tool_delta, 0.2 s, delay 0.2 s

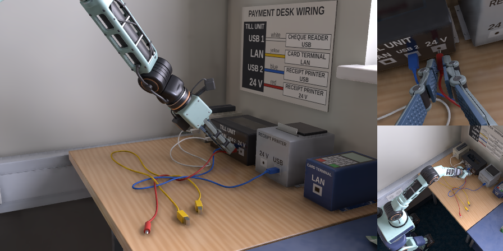R 99 314 1037, 63 71 31, 43 0 -90, 11. Camera 372, 0 24 97, 100 0 0

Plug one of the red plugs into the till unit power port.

R503502512500500500489
